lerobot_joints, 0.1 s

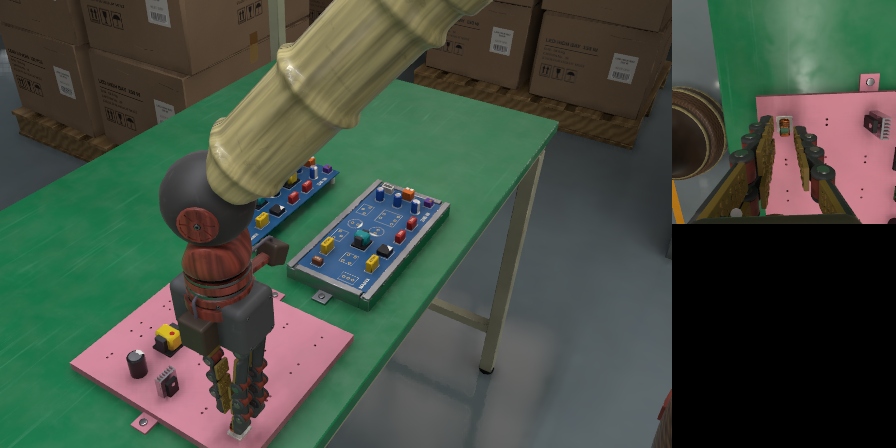R joints -38 37 24 77 -1 42 -62, 556 406 66, 0 -1 -100, 98 18 0, 21. Torso joints 246. Camera 169 679 659, 53 -60 -60, -74 -67 1
{"j1.pos": -37.8, "j2.pos": 37.1, "j3.pos": 23.9, "j4.pos": 77.0, "j5.pos": -0.6, "j6.pos": 41.9, "j7.pos": -62.1, "grip.pos": 16, "t1.pos": 246.4}

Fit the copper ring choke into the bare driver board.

{"j1.pos": -37.7, "j2.pos": 37.1, "j3.pos": 24.2, "j4.pos": 77.1, "j5.pos": -0.3, "j6.pos": 41.2, "j7.pos": -62.2, "grip.pos": 16, "t1.pos": 246.5}
